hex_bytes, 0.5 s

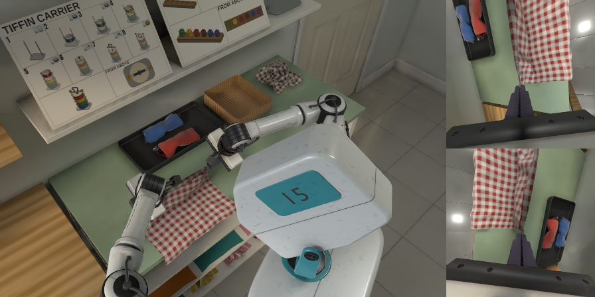R -34 1027 865, -30 89 34, -58 -45 67, 2. L -254 1024 684, -29 89 35, 58 46 -67, 2. Base. Camera 1942, 0 74 67, 100 0 0

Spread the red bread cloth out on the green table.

8035ED7C083A7F57FFFFF802A247A67D280280AFFF800800800
